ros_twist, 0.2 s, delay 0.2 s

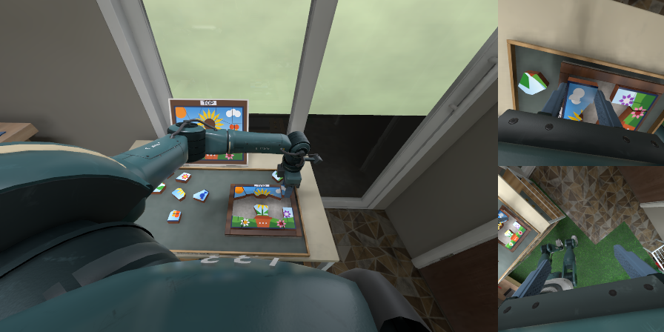R 362 -316 1281, 0 0 -100, 0 -100 0, 110. L 515 138 833, 0 0 -100, -87 -50 0, 49. Base. Head 32 46. Camera 98 43 1370, 59 37 -72, 53 -85 0

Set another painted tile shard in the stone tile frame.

right_twist: {linear: {x: 0.000, y: 0.000, z: 0.000}, angular: {x: 0.00, y: 0.00, z: 0.00}}
right_gripper: {position: 0.110}
left_twist: {linear: {x: -0.001, y: -0.002, z: -0.021}, angular: {x: 0.00, y: 0.00, z: 0.00}}
left_gripper: {position: 0.039}
cmd_vel: {linear: {x: 0.000, y: 0.000}, angular: {z: 0.00}}
head: {pan: 0.00, tilt: 0.00}
